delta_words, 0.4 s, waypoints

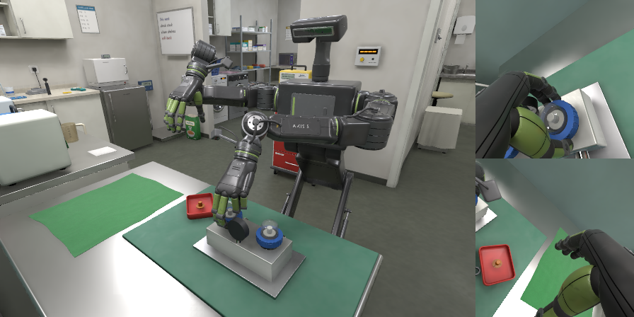R -147 210 766, 0 100 0, -52 0 -85, 96, tips 15 -12 123, 21 106 124, 4 106 125, -13 107 122, -28 104 102. L -25 374 526, 0 100 -1, 48 0 88, 52, tips 15 -13 125, 24 -79 125, 6 -80 125, -10 -41 58, -21 -40 53. Camera 1289, -1 39 92, 100 2 0

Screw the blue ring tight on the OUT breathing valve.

R right 0 tipaway 0 L left 1 down 1 away 1 cw 10 close 15t501493499i499504499m500503500r500499501l500499500
